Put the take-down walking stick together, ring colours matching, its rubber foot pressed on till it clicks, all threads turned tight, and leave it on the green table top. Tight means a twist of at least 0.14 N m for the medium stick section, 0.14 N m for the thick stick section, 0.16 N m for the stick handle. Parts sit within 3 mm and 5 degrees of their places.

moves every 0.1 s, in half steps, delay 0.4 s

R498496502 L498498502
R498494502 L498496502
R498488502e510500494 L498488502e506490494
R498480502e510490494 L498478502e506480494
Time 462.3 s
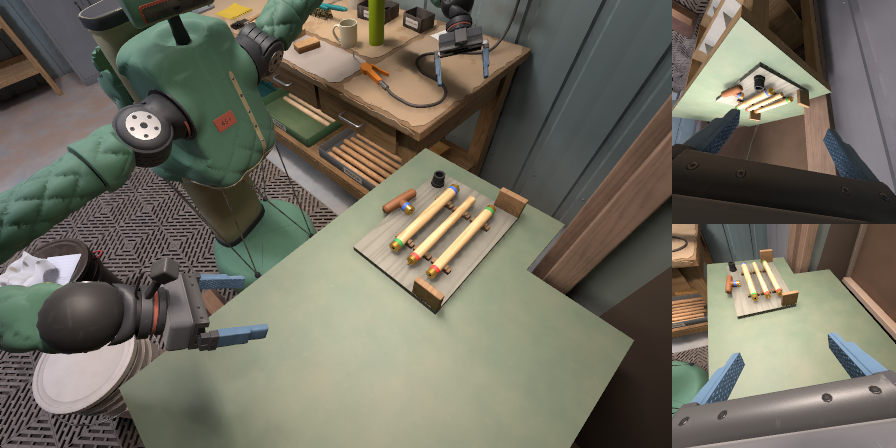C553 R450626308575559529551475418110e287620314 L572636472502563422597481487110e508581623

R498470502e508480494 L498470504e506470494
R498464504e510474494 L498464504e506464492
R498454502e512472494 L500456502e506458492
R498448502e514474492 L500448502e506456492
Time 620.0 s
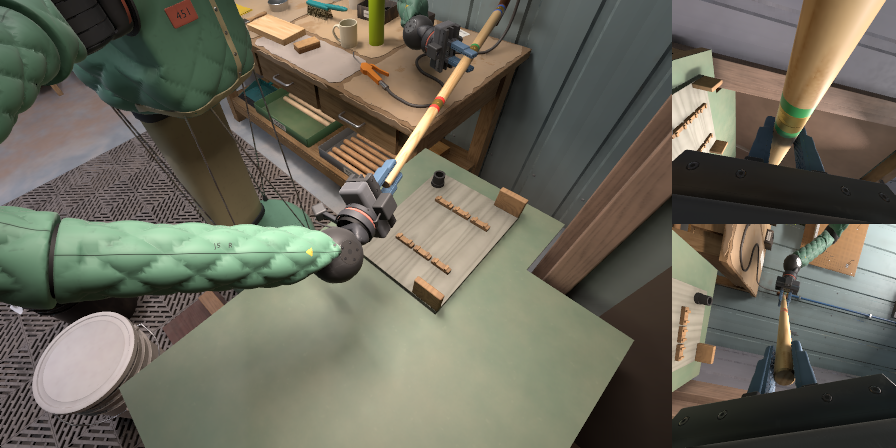C553 R513614369551501586469407520020e378549296 L571617460549500413500400500025e523561620

R496494500548500575500
R498496500525502535500
Re522502506
hold
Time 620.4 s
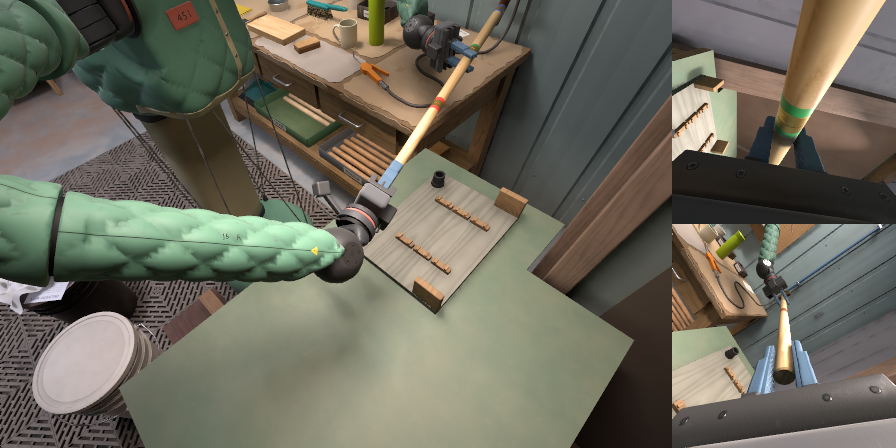C553 R513615369551502586539410479021e385537299 L571617460549501413501400500025e523562621

R496496500502500500500
R496498500502500500528
hold
hold
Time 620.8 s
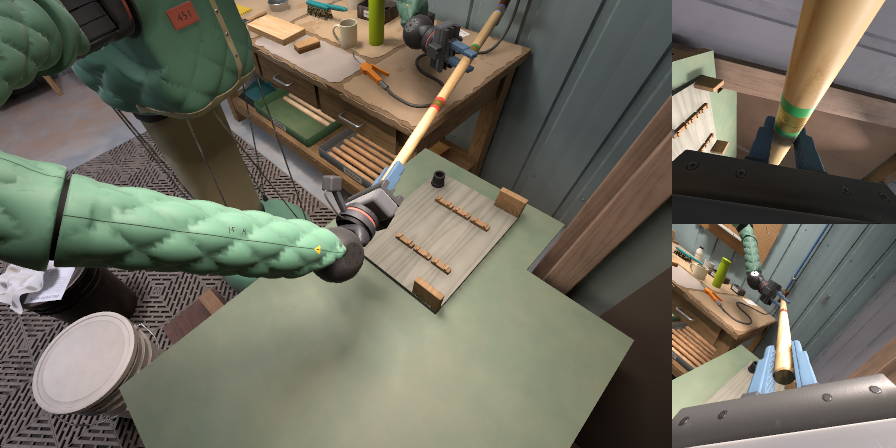C553 R513614369551502586559426466021e389532301 L571617460549501413501400500025e523562621

R498496500
hold
hold
hold
R490498486
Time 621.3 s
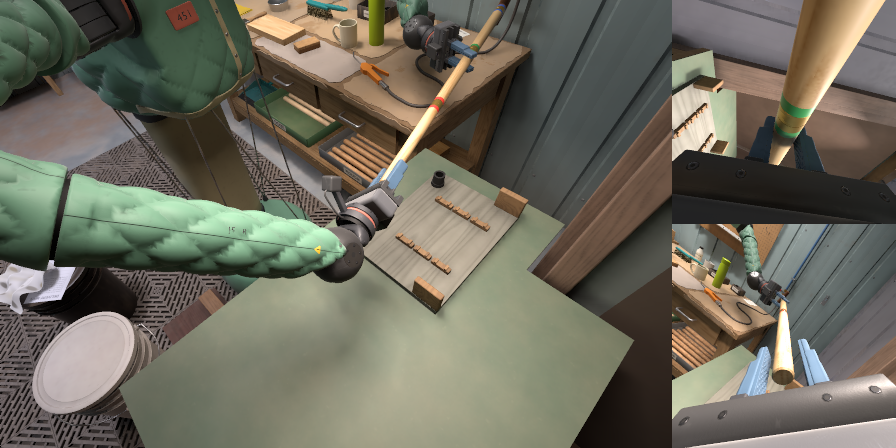C553 R513614369551501586559427466048e389531301 L571617460549500413500400500025e523562621

R477496468e488514494
R465494459504504498500e460530485
R455492465506508498500e442538481
R450486489514516494500e430548480
R452480521522526492500e422568480
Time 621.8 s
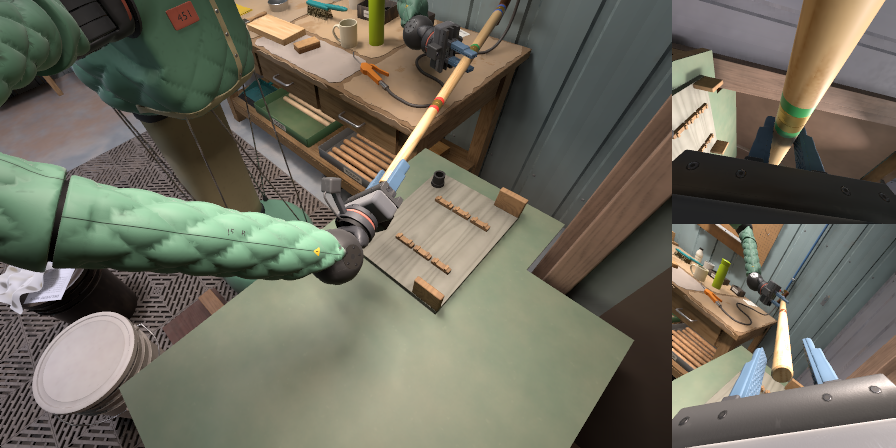C553 R512614368551501586559427466049e389532301 L571617460549500413500400500025e523562621

R461480547526530489500e422598482
R469484557526530489500
R473484559526528491500
R477486565528528491500
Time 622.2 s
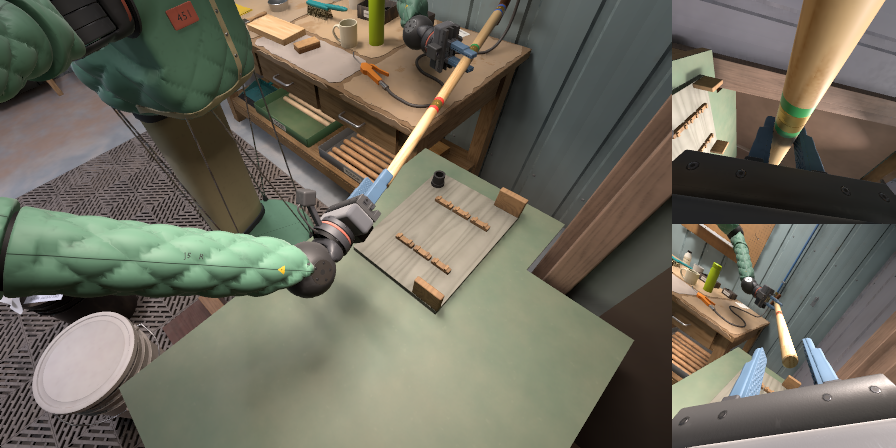C553 R503612363558493581553428455049e374538297 L571616460549500413500400500025e523562621

R480490572534532493500
R482496582540536493500e530596505
R486502586544538497500e562598513
R496510590548540501500e594608522
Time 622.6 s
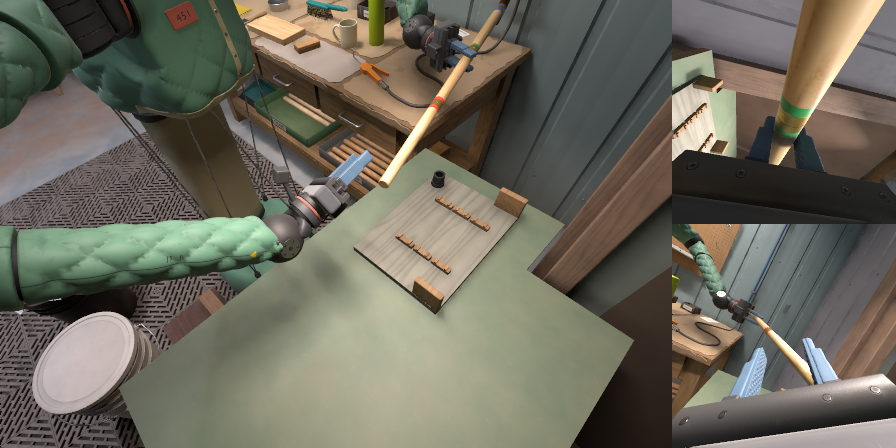C553 R497609375573475564537435433049e359556294 L571616460549500413500400500025e523562621

R506522590548542507500e615620534
R516534588548542513500e631630549
R528546585548540519500e639634567
R538554581545538523500e638630583
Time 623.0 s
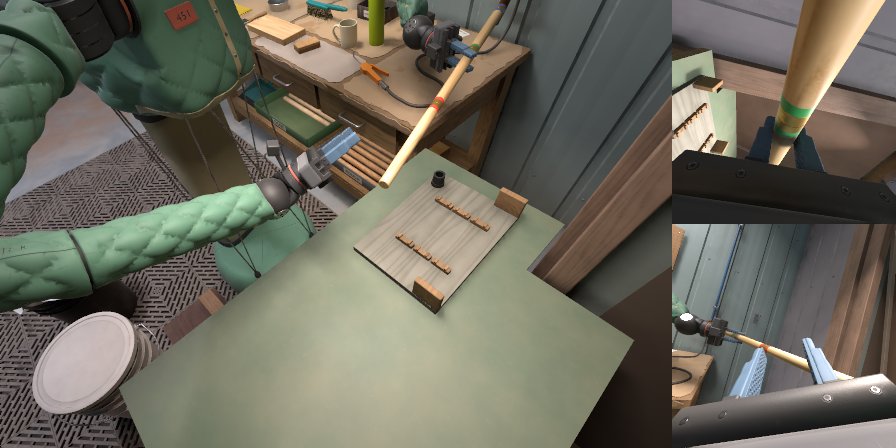C553 R495609392585459533515458410049e363575295 L571616460549500413500400500025e523562620

R546564579541538529500e632626597
R554570571537538533500e620616605
R563576563533536537500e610604612
R569580557529536539500e598594614
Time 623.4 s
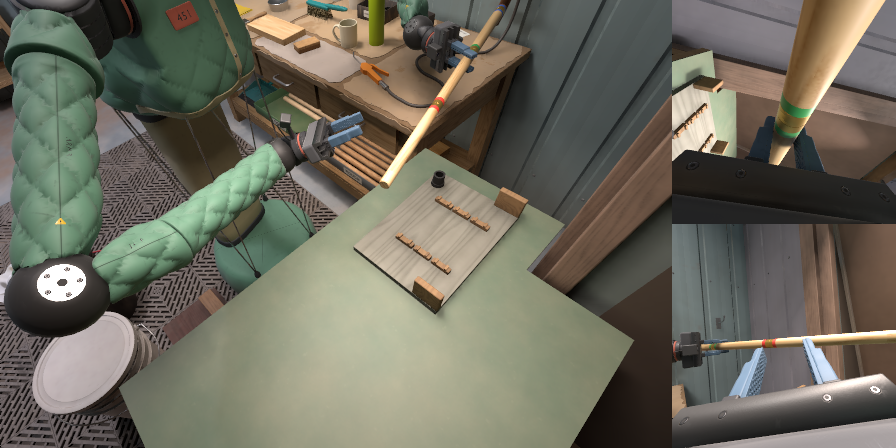C553 R500617410593464493489490401049e387600305 L571617460549500413500400500025e523562620

R571582550525536539500e587582616
R575584546521536540500e581572620
R577584538517534540500e573562616
R577580532515532536500e555564617
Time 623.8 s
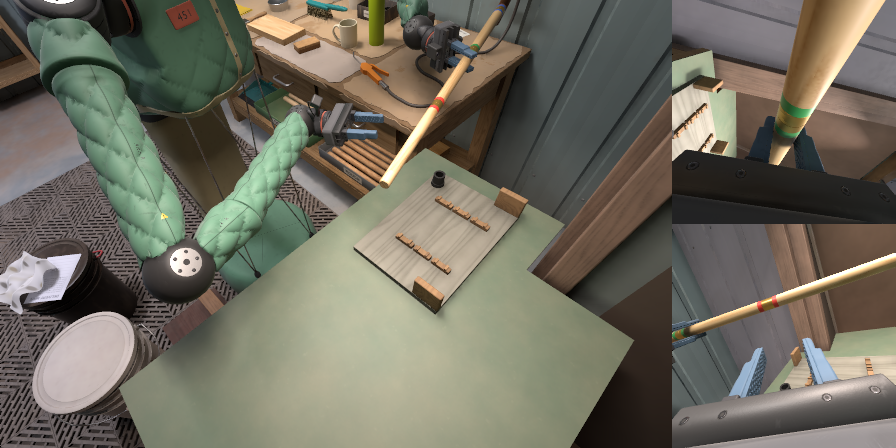C553 R512633424592493463463509407049e412625326 L571617460549500413500400500025e523562620

R572572518513528530500e521580618
R566562503509520524500e488590614
R556550485504512514500e472582591
R545536471502506504500e469560563
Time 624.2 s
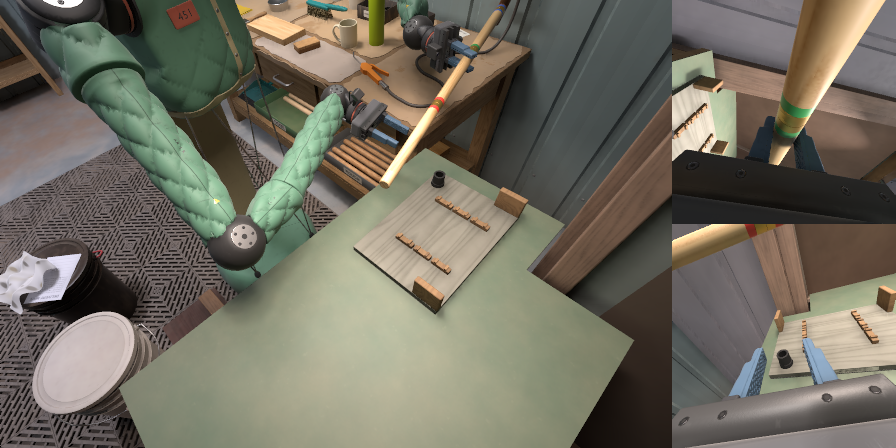C553 R528652433577525442439506421049e428641350 L571617460549500413500400500025e523562620

R539532461500502500500e471544543
R535524461e475532535
R529518467e479530532
R521510476e483524530
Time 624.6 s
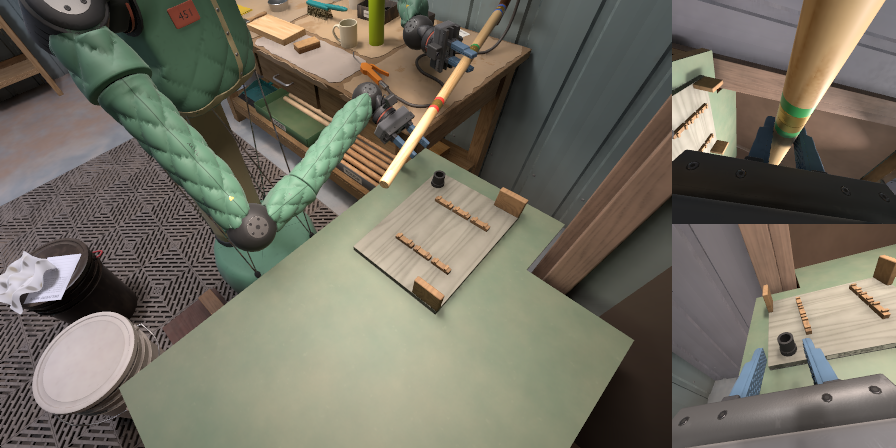C553 R542664434564540434428500430049e428657371 L571617460549500413500400500025e523562620

R510502486e492514520
R502496494
hold
hold
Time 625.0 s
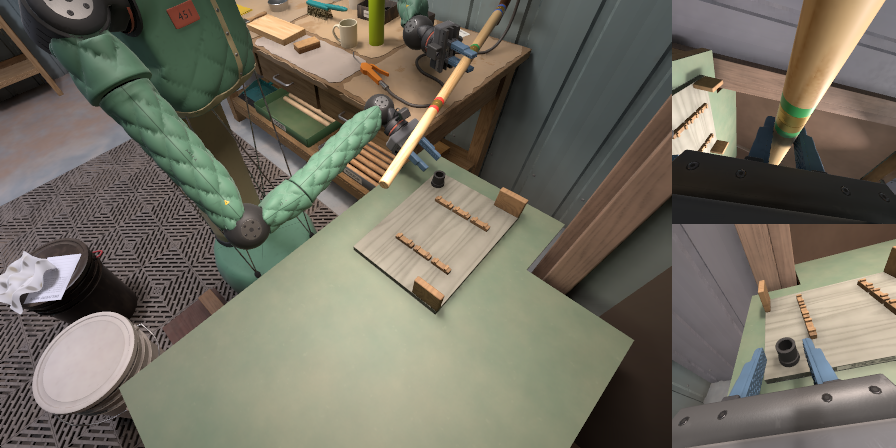C553 R548670427564540434428500431049e421666379 L571617460549500413500400500025e523562620

hold
hold
hold
R500496500
hold
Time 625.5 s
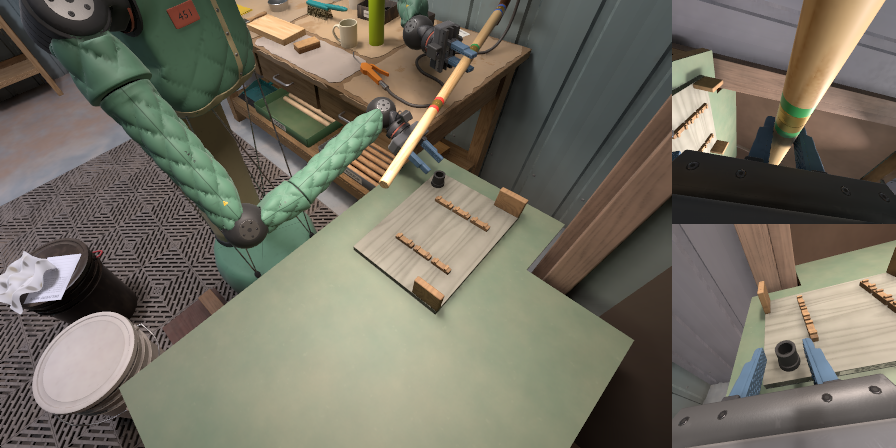C553 R549671426564539434428500430049e419668381 L571617460549500413500400500025e523562620

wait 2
R500504494e500506512
R502512490e492514520
R506522488e487520530
R510528488
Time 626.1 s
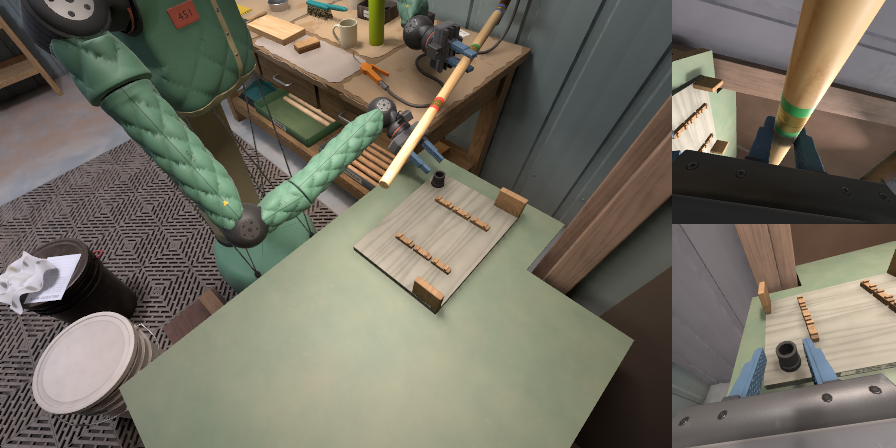C553 R550671426564539434428500430049e419668381 L571617460549500413500400500025e523562620

R510528486
R510520486
R510514488
R508506490500500500460
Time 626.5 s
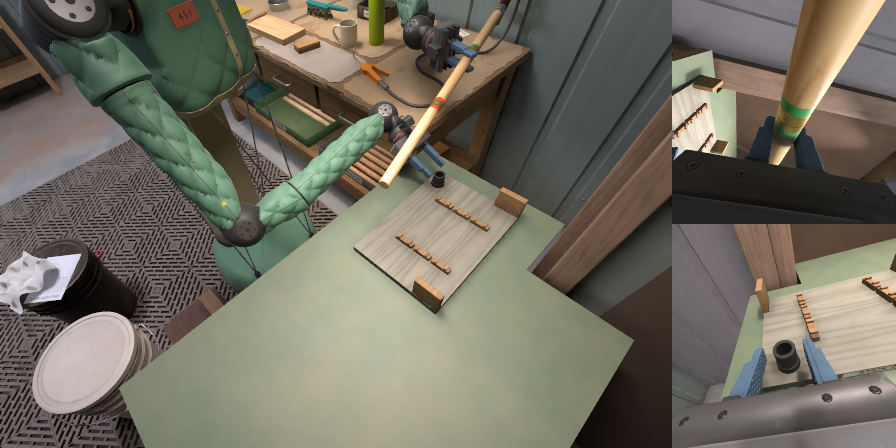C553 R551674424564539434428500430049e417670384 L571617460549500413500400500025e523562620

R502500494500500500460
R498498498500500500460
R496496500500500500466
hold
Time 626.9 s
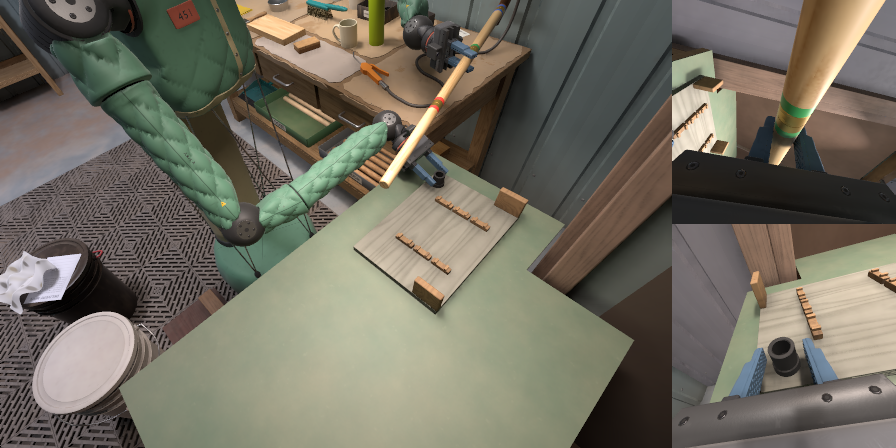C553 R554679421564539434428500430049e416671385 L571617460549500413500400500025e523562620

hold
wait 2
R498494500
R498482500
R498466500
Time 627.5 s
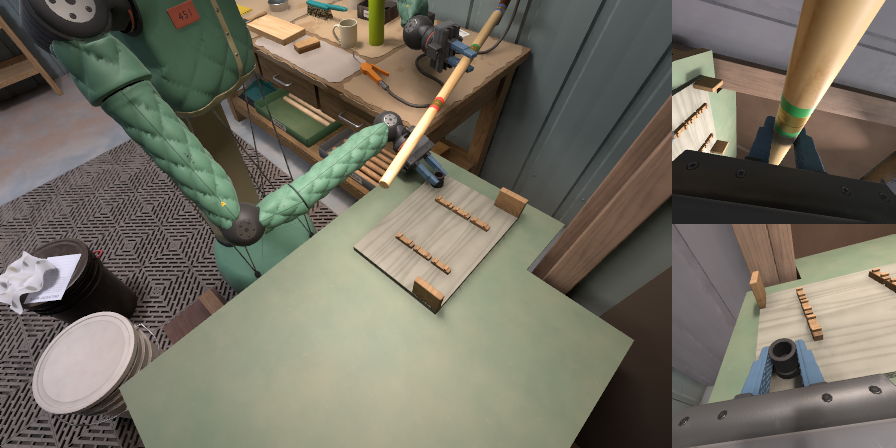C553 R554679421564539434428500430031e416671385 L571617460549500413500400500025e523562620

R494452498498498500500e508500508
R488442498496496500500e496506512
R472440497490488500500
R456442493482480502500
R434446487470470505500
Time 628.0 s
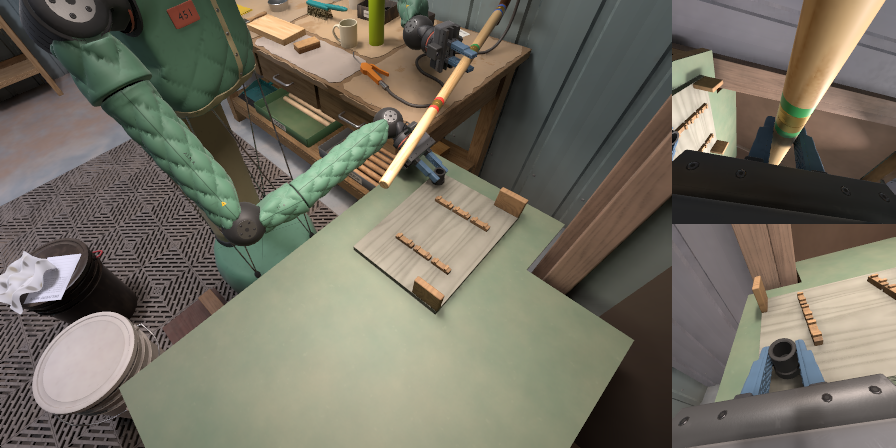C553 R554675421564539434428500430031e416671385 L571617460549500413500400500025e523562620

R420450484462460505500e443470385
R410454482456456505500e433454365
R408454478452456503500e431440361
R407454474450458503500e427430368
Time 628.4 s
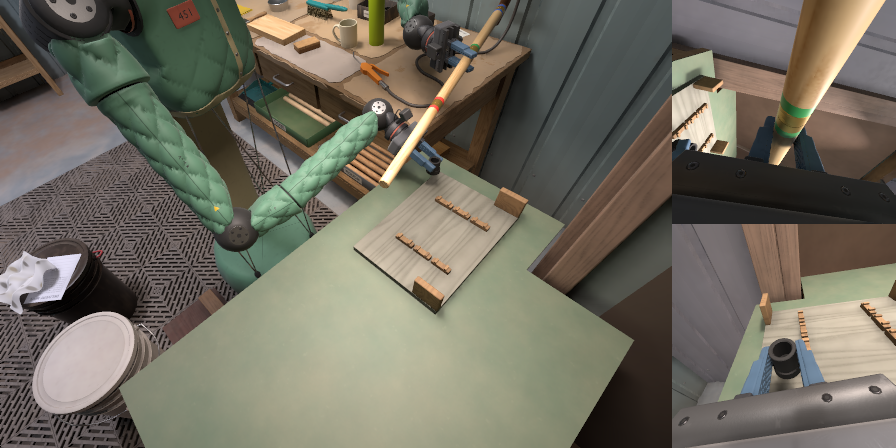C553 R548663420570534438436491423031e412672381 L571617460549500413500400500025e523562620

R409452470448458503500e425420370
R413450464448462501500e423412378
R413446454444466499500e419402382
R419444444444474497500e420398396
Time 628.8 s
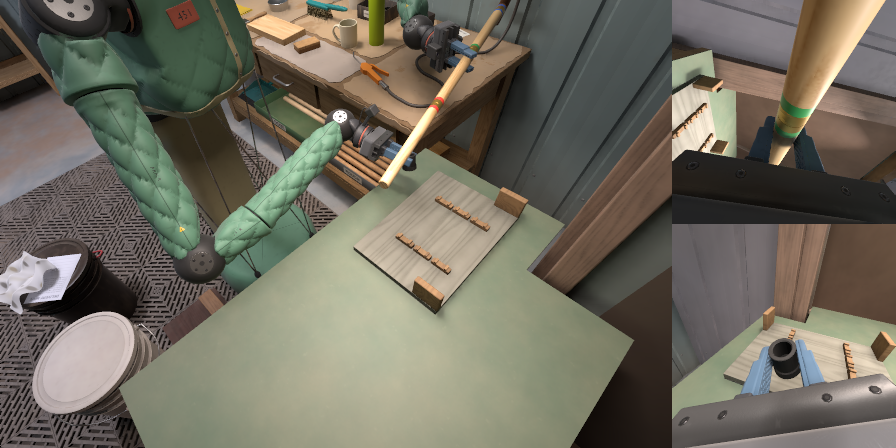C553 R529654416586519454463463415031e398663355 L571617460549500413500400500025e523562620

R422442432444482499500e418398408
R432440419446494501500e424404426
R442438407448506501500e433412439
R456440395454520503500e451426455
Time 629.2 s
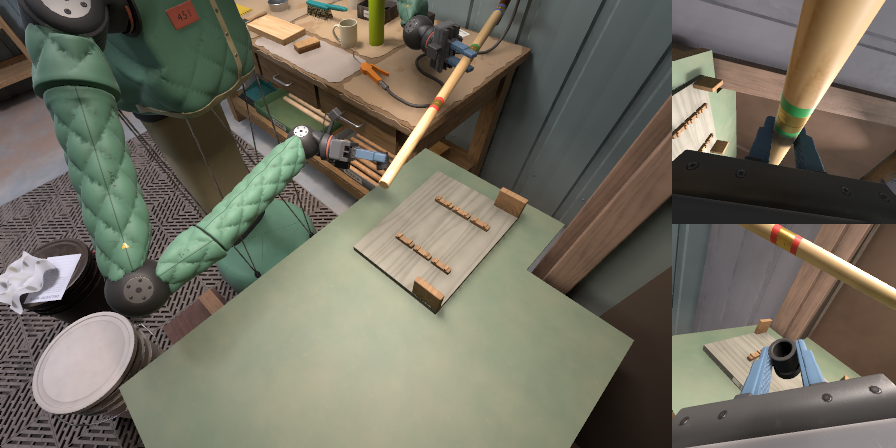C553 R511644408596506472484431429031e380645329 L571617460549500413500400500025e523562620

R470446389460532507500e471442467
R483446382464542513500
R495450384470548517500
R505456384476552519500e534480491
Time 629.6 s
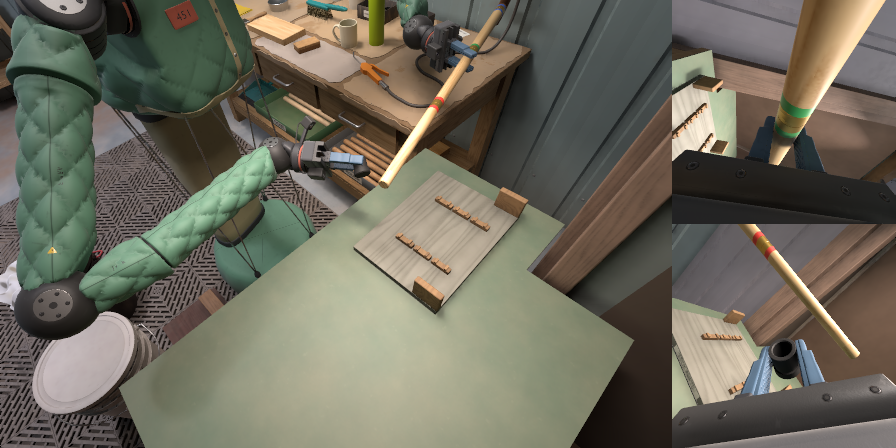C553 R498632391596497474486410459031e363625312 L571617460549500413500400500025e523562620

R512460388482552520500e550482495
R518464404486548522500e562488501
R522472427490542520500
R527478461494532514500e566524519
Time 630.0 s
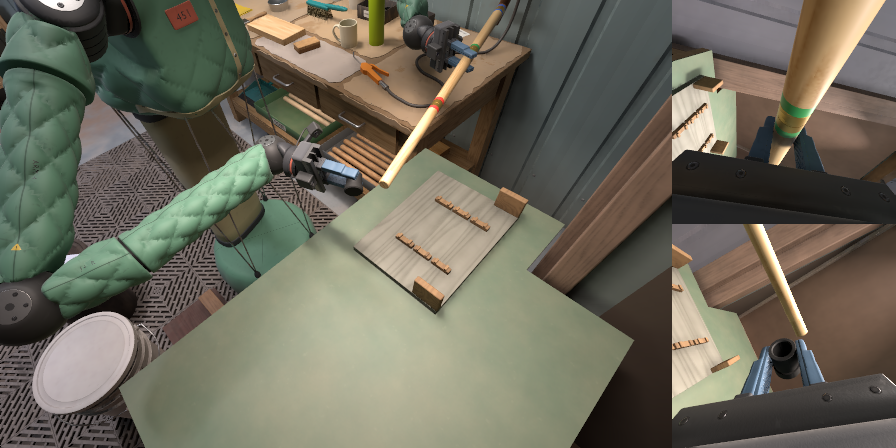C553 R495621367585496448488402487031e359615307 L571617460549500413500400500025e523562620

R526486493498520510500e557546529
R522492514498512504500e545560535
R517496524e533560535
R508498516500500500500e519538524
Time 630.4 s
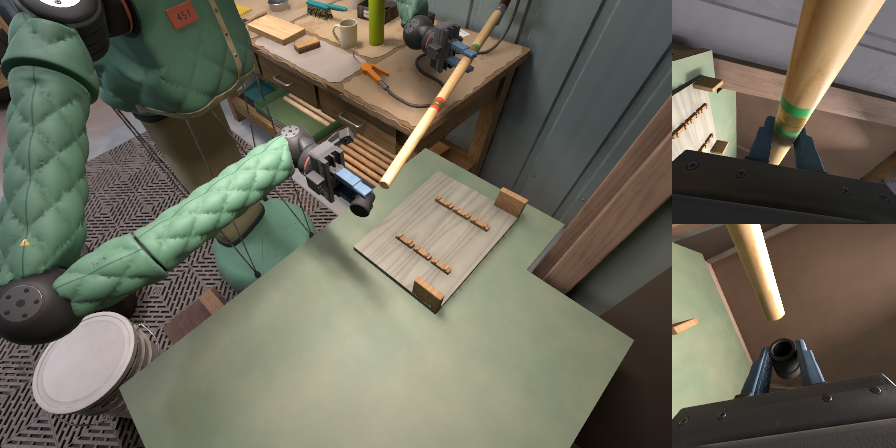C553 R500615349565501424500400499031e369612306 L571617460549500413500400500025e523562620

R500498506
hold
hold
hold
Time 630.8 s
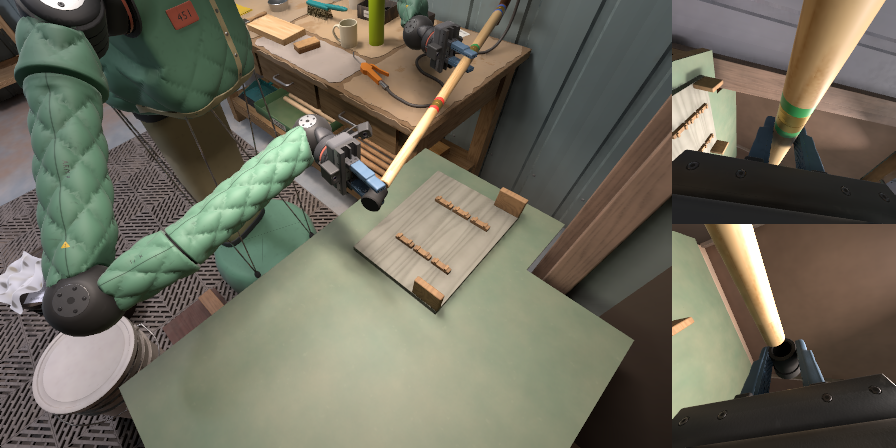C553 R505614351559502419503400499031e378622312 L571617460549500413500400500025e523562620

hold
R498498500
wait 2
R498498500
R498500504e508514512
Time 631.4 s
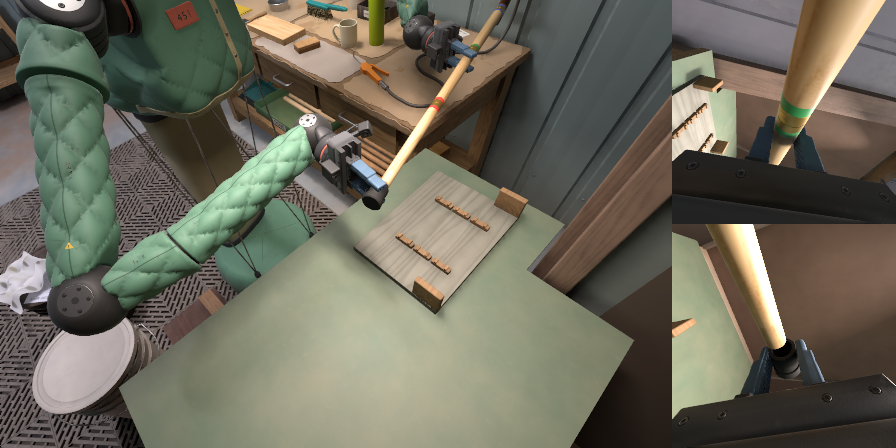C553 R505614352560503420504400499031e378624313 L571617460549500413500400500025e523562620

R500500508500502498500e508526518
R500500510e510530520
R500500510e508530520
R500500508e508530522
R502498508e508530522
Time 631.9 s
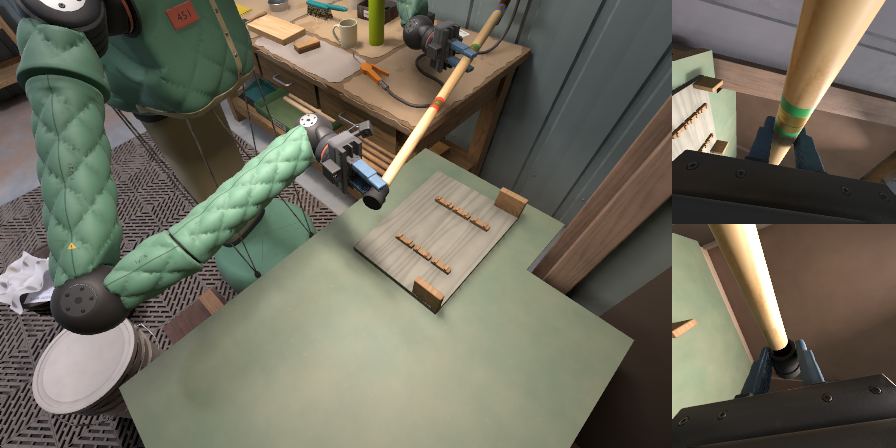C553 R505615352559503420504400499031e378625314 L571617460549500413500400500025e523562620

R502498508e508530522
R502496510e510528522
R502498510e510528522
R502498510e511528524
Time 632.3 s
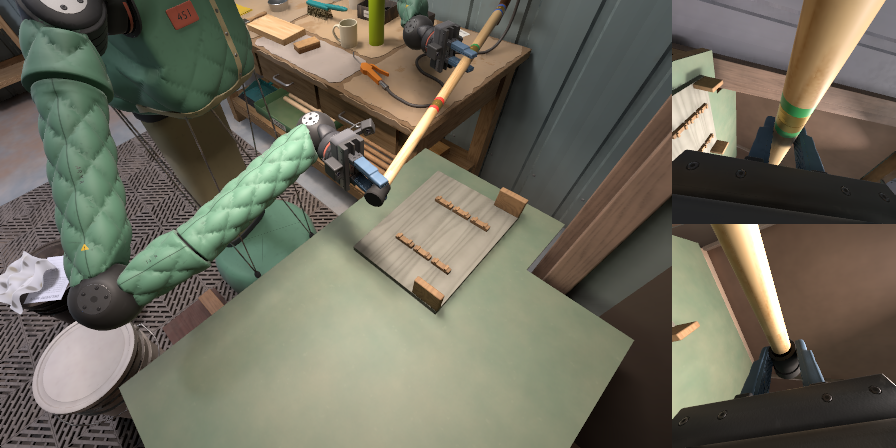C553 R506615354559502419503400499031e379631318 L571617460549500413500400500025e523562620

R502498508e509528524
R502498508e509526524
R502498508
R502498508
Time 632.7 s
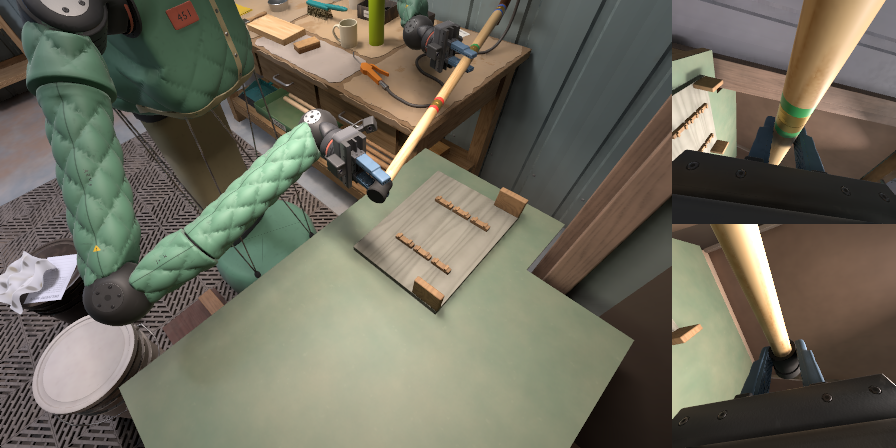C553 R507615356559502419503400499031e379636321 L571617460549500413500400500025e523562620

R502498510
R502498510
R504496510e514514516
R502496508e512522522
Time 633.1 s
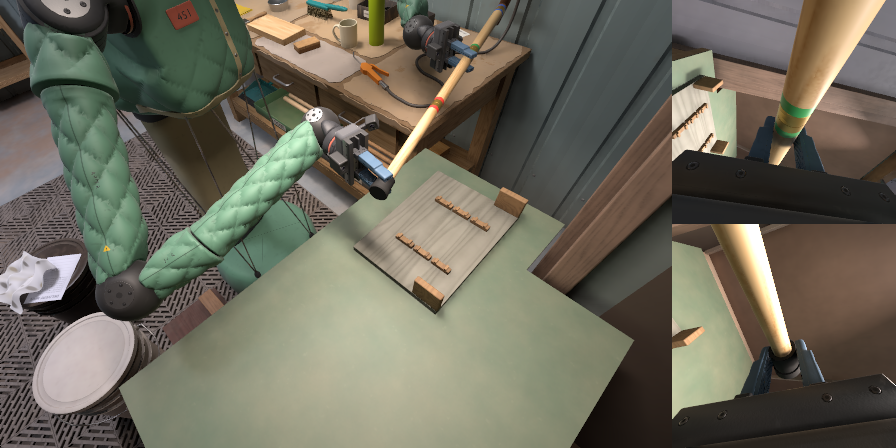C553 R509615358559502419503400499031e380641325 L571617460549500413500400500025e523562620

R502498508e511528526
R494498498e504492496 L496496498500500500500
hold
hold
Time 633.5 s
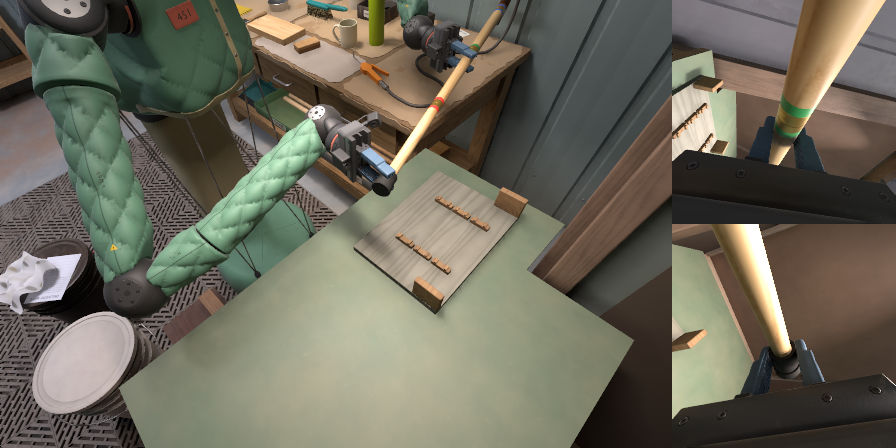C553 R510615360559502419503400499031e382643327 L571617460549500413500400500025e523562620

hold
R498496500
hold
B500500496
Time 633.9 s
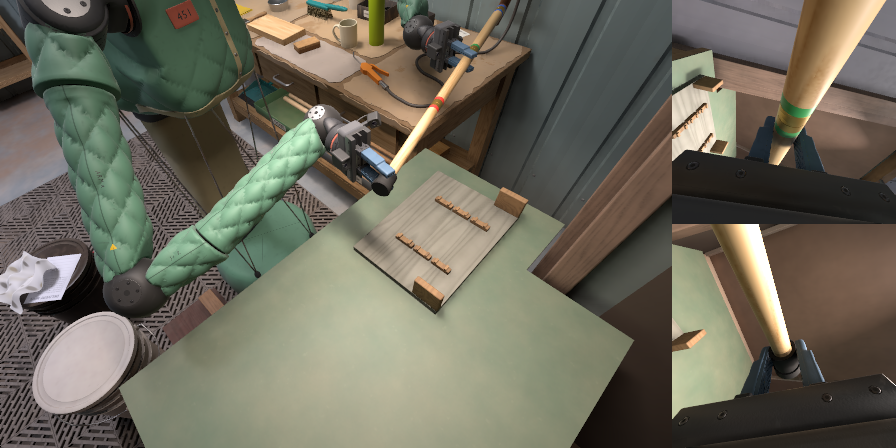C553 R510615360559502419503400499031e382643327 L571617460549500413500400500025e523562620

L496494498 B500500483
B500500465
B500500450
B500500439
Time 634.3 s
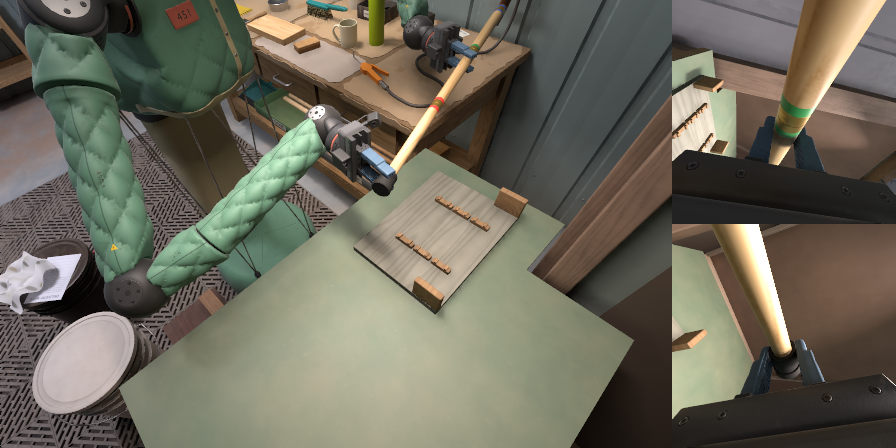C553 R510615360559502419503400499031e382643327 L571617460549500413500400500025e523562620

B500500436
B500500438
R498496504500500500500 B500500447
L498494504 B500500461
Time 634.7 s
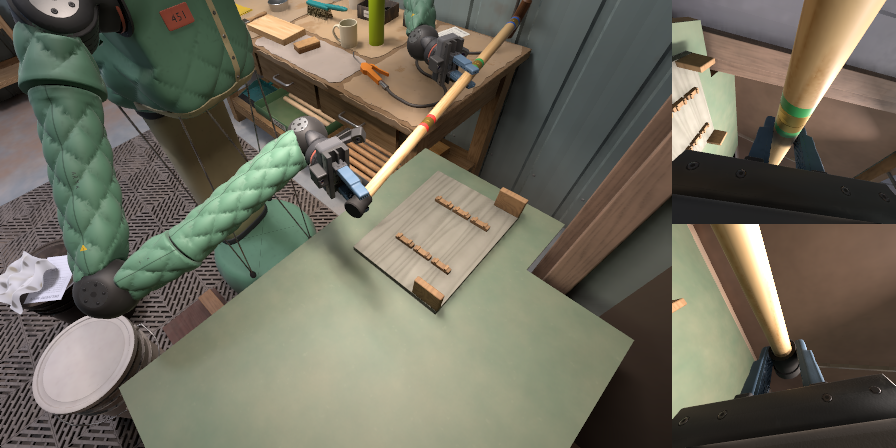C553 R494615345549502413503400499031e367643327 L566617438539500408500400500025e534562605

R498496504 B500500479
hold
hold
hold
